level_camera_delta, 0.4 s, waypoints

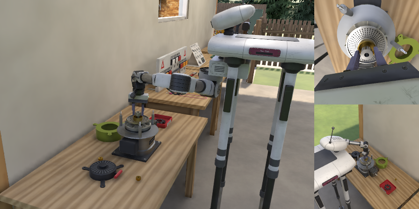R -91 614 1572, -1 100 0, -100 -1 10, 41. Base. Camera 850, 1 33 94, 100 -3 0

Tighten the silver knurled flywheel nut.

R500500500500483500477
